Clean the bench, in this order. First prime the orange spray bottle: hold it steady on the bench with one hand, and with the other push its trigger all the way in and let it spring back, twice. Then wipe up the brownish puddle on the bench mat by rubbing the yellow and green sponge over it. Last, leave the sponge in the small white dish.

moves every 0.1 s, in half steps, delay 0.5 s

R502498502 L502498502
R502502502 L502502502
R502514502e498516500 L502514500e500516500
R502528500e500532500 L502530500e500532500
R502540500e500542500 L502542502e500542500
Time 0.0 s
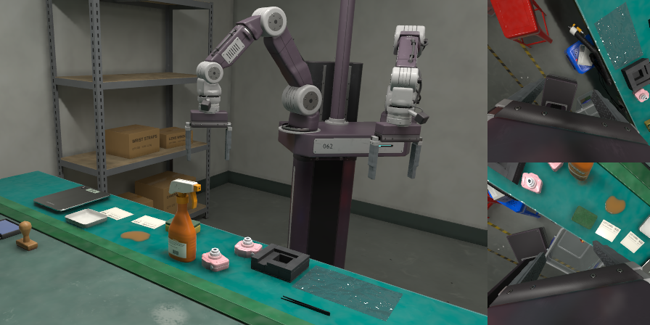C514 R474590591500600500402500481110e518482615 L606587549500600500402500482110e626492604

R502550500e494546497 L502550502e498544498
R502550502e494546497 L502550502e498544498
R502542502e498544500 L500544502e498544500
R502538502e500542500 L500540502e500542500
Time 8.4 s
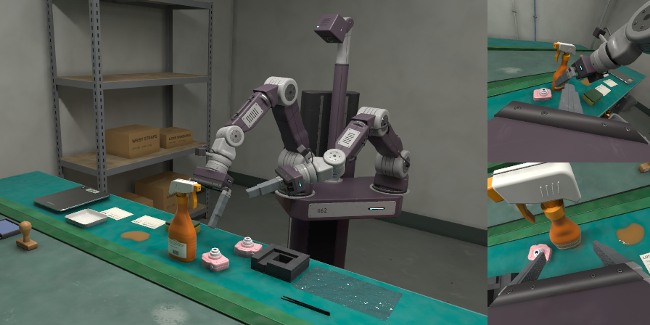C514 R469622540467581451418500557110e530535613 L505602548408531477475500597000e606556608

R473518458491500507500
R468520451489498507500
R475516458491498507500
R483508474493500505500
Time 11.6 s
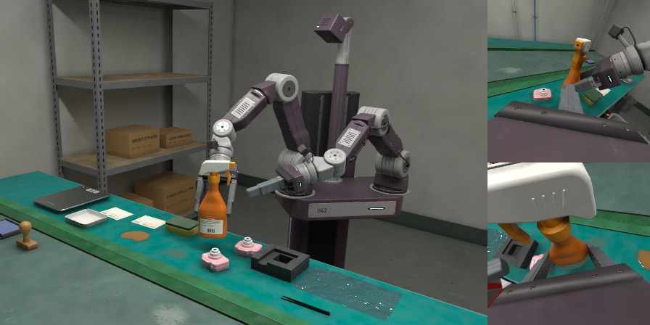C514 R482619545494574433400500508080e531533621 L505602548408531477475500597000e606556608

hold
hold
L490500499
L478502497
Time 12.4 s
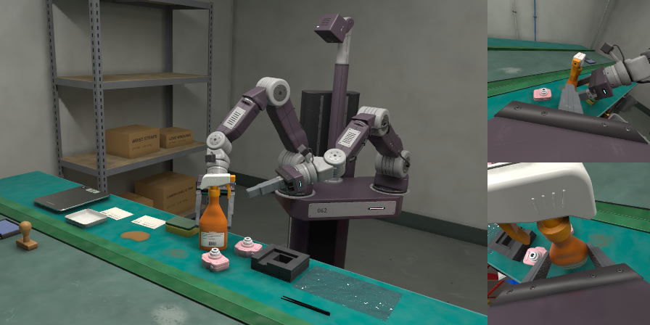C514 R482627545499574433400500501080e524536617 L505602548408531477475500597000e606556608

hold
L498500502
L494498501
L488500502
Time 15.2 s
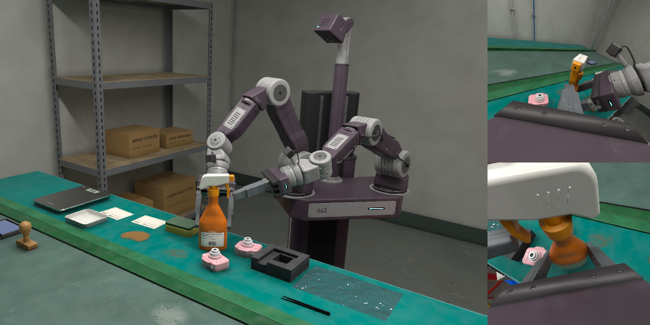C514 R482627545498574433400499501080e524536617 L494604546408531476475500597000e600564606

L483498504
hold
R508504501
hold
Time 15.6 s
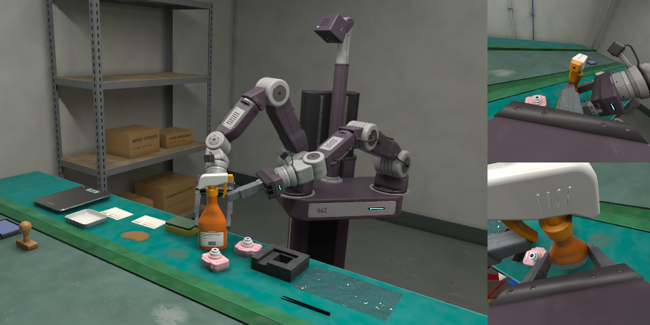C514 R481627545500574433400501502080e524536617 L490605546408532476475499597000e597569606

hold
L510488503
L528486504
L538488501
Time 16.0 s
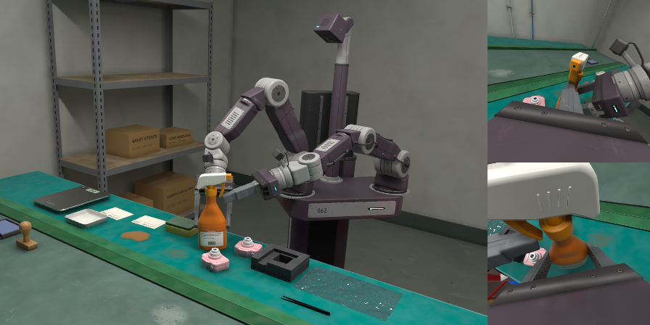C514 R481627545500574433400502502080e523536617 L488606546408532476475500597000e596571606

L542490502
L563492500500498500500
L586494493500496500500
L591494470500492500500
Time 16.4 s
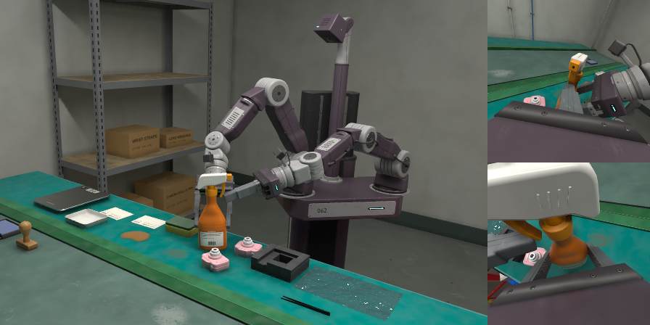C514 R481627545500574433400501502080e524536617 L491605546408531476475500597000e598568606

R504498503 L582498443500486500500
R502478502500506498500 L576500428500484500500
R502452500500512498500 L575500425500482500510
R496428497500520500500 L578498428500482500508
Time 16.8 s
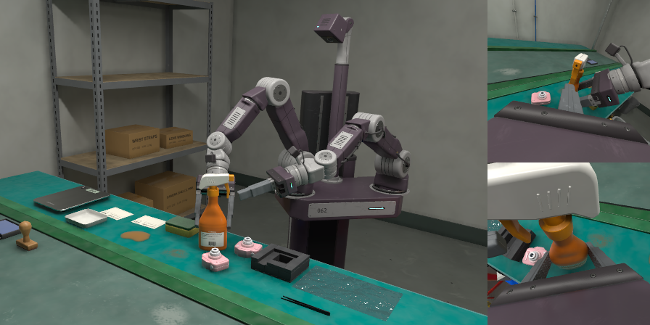C514 R482627545499574433400499501080e524536617 L501603546408531475474500596000e602561607

R489422494498524500500 L580496430500482500532
R471442478498526500500 L582498432500482500500
R449466459498528502500 L583498437498480498540
R439486447498528502500 L585500439500480498534
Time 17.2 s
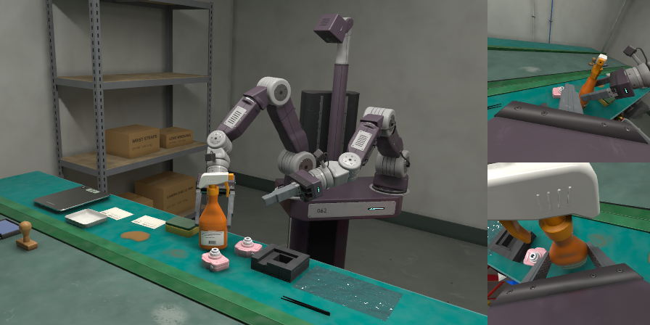C514 R482624544497575433400500505080e527534618 L520603531412531465463500593002e612556604

R438494449498528502500 L585498441500482500540
R444504454498528502500 L580498448500484500527
R451518461498528502500 L573498455498486500522
R469536478498528502500 L557496465498488500500
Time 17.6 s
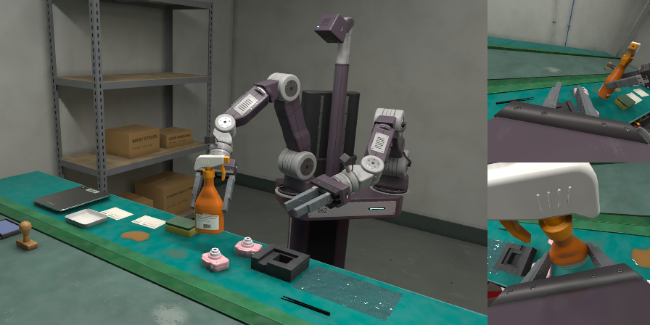C514 R475613540484575436403500524080e531533619 L537603517417531453451500587048e619555601

R487548494498524500500 L542496475500490500500
R497544504498518500500 L522496487
R501534506500512500500 L508496497
R501524504500506502500
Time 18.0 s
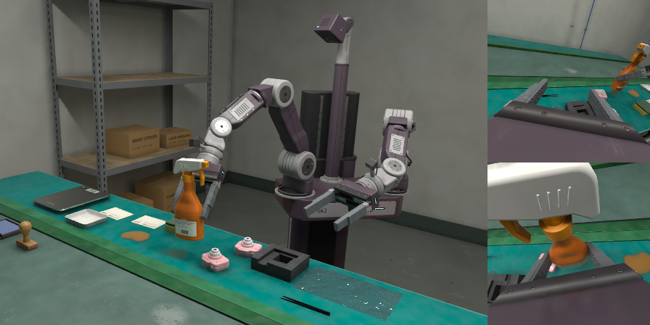C514 R464614530473575440409500541080e527536612 L552603506422531445442500582109e624555599

R501518504
R503508505
hold
hold
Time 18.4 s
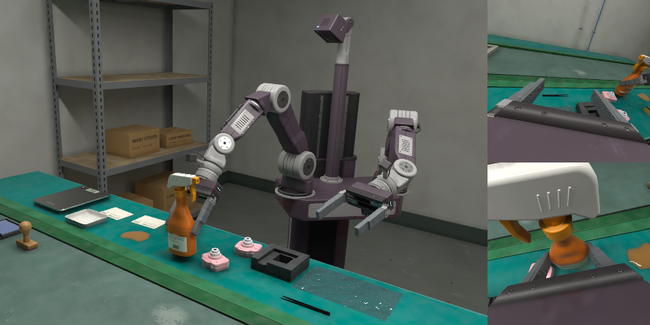C514 R461625528463574444417500555080e524540606 L559603501425531441438500578110e627556597

R501500504
R501502504500500498510 L502498502
R501500504
R501498504500502498531
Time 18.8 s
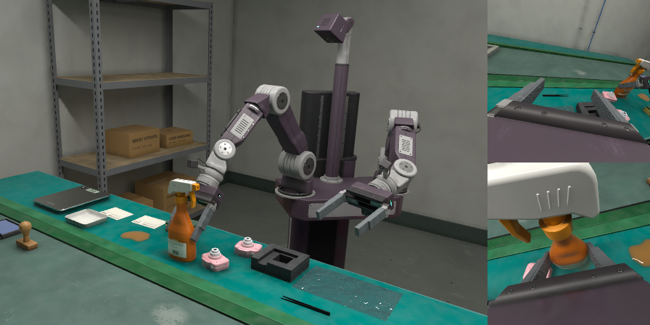C514 R461627528462574444417499556080e523541605 L559603501426531441438500578110e627556597

hold
R503494505500500500500
R514494518
R523492537500498500500
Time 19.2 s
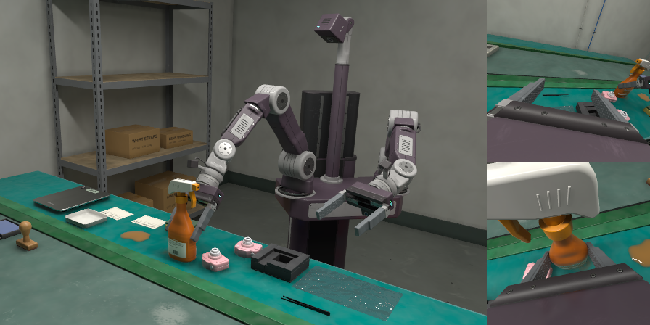C514 R461628528462574444417500556090e523541605 L559603501426531441438500578110e627556597

R531490557502496500500
R533492569502496498500
R521498580500496498500
R505504583498496500500
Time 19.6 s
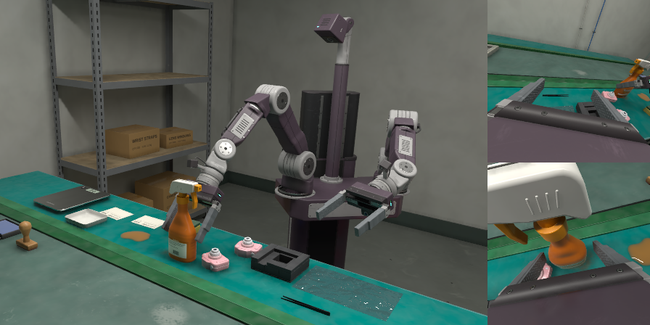C514 R461627529462574445417500556110e523541605 L559603501426531441438500578110e627556597

R488508585495496503500
R480508584493498505500
R476506586489500507500
R477504584487500508500
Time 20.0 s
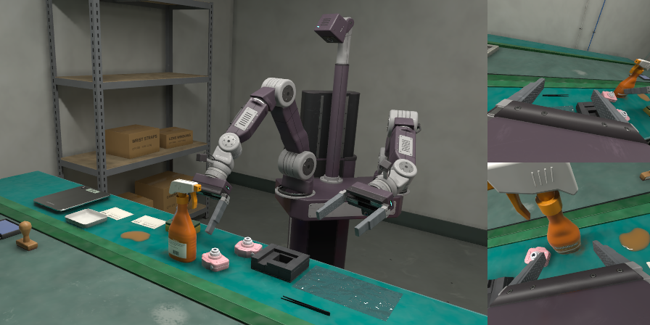C514 R468625543464575444416500554110e529535615 L559603501425531441438500578110e627556597

R477504578486502510500
R481502568486504510500
R485502552489504509500
R489500537491504507500
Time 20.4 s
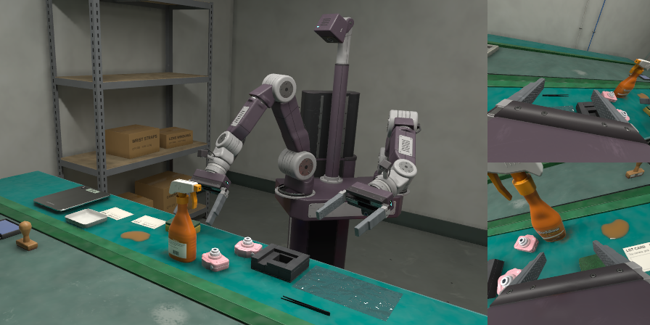C514 R464627561463570439415501553110e529533623 L559603501425531441438500578110e627556597

R493500521
R499498508
hold
R502498500
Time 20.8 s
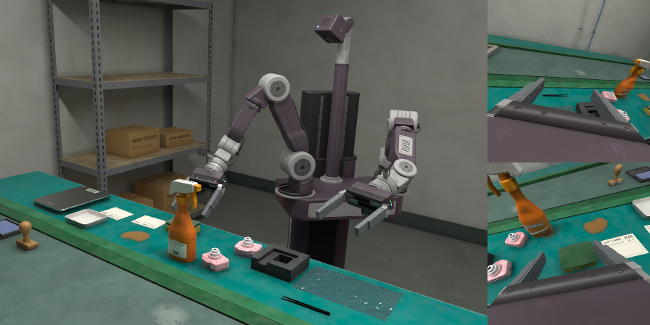C514 R460628575457561433416500554110e525534628 L559603501425531441438500578110e627556597

R500500500
R499512496
R495524491
R492536487
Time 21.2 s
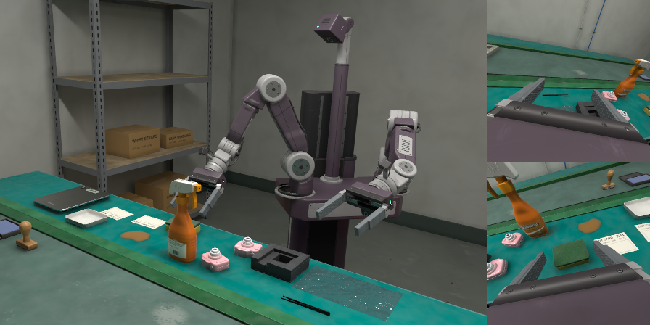C514 R459628577456559432416500555110e523534629 L559603501426531441438500578110e627556597

R490542485
R494536487
R497524494
hold
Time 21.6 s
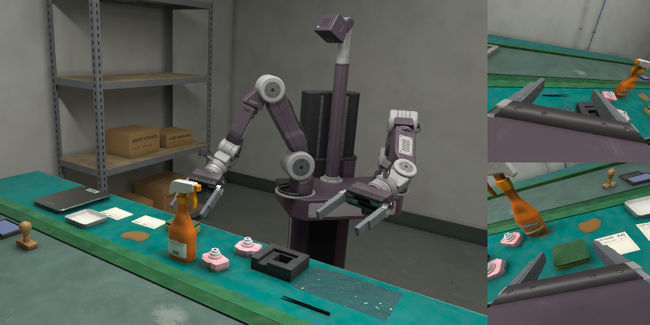C514 R458631576456559433416500555110e521536628 L559603501426531441438500578110e627556597

R500500500
hold
R502498500500500500469
hold
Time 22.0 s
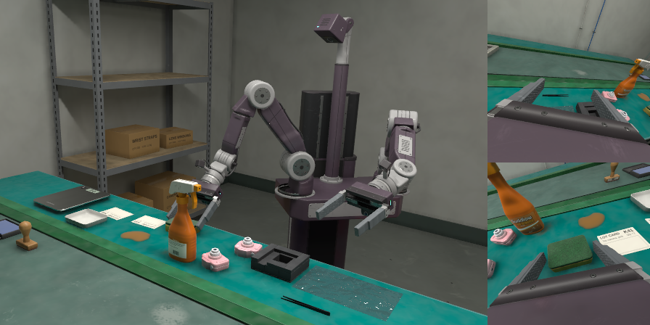C514 R457638574456559433416500555110e514539626 L559603501426531441438500578110e627556597

R502498502
hold
hold
hold
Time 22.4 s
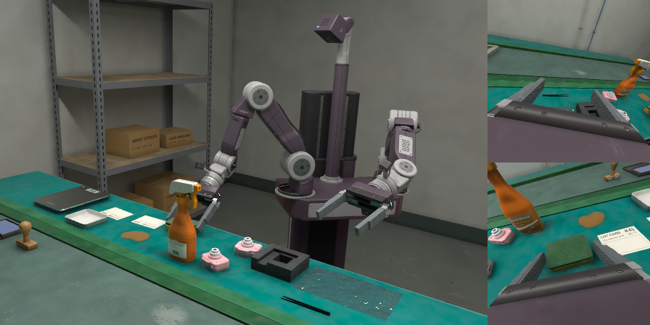C514 R456639573456559433416500555110e512540625 L559603501426531441438500578110e627556597

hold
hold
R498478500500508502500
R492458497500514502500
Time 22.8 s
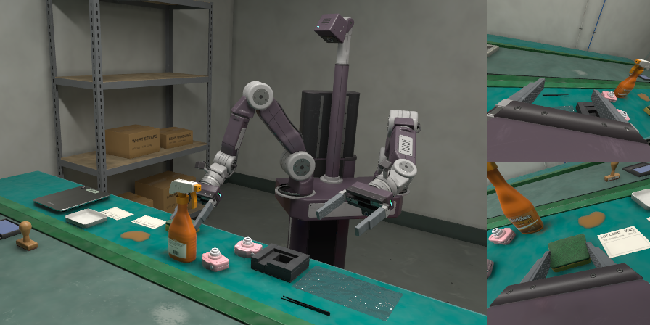C514 R456639573456559432416500555081e512540625 L559603501426531441438500578110e627556597

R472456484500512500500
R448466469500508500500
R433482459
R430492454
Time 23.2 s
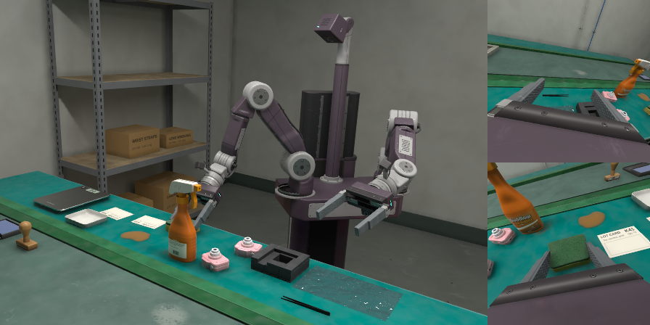C514 R456639573455559433417500555080e512540625 L559603501426531441438500578110e627556597

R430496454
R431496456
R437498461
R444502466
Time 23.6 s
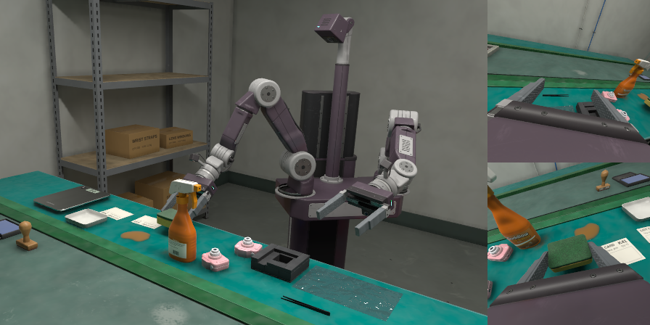C514 R448631569450559437421500562091e517538624 L559603501426531441438500578110e627556597

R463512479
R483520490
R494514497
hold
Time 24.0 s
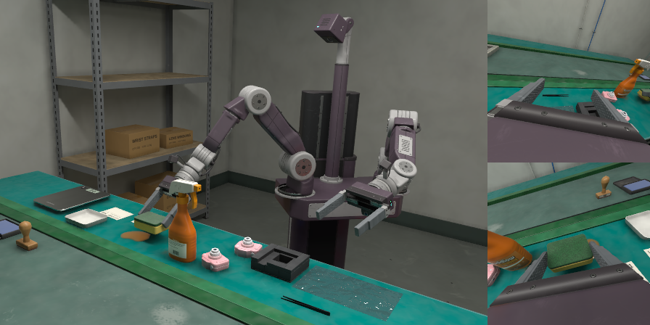C514 R432631558450559437421500562095e508545617 L559603501426531441438500578110e627556597

R502498502
hold
R502500502
R502510502
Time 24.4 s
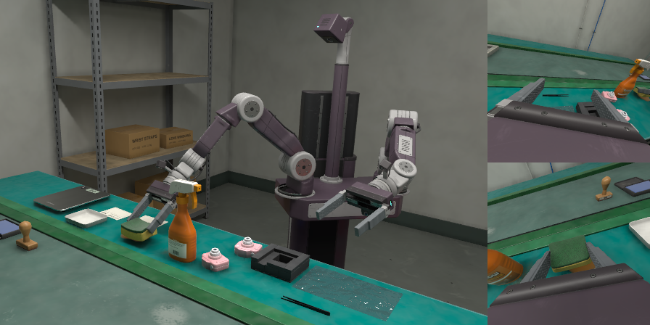C514 R426634554450559437421500562080e503550615 L559603501426531441438500578110e627556597

R497522504
R484522514
R468514524
R459506531
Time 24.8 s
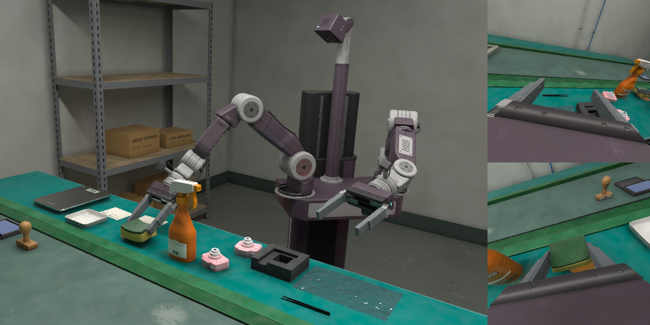C514 R426634554450559437421499562080e503550615 L559603501426531441438500578110e627556597

R459502535
R466500540
R482498542500502500500
R509498536
